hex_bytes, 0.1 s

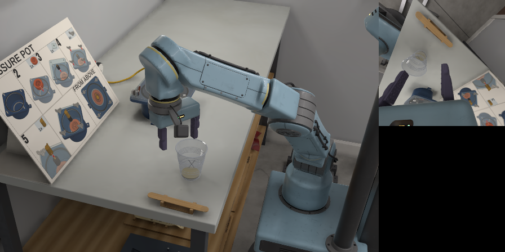R -35 569 798, 1 100 -2, -82 0 -58, 72. Camera 732, 2 55 84, 100 -3 0

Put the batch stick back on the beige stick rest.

done
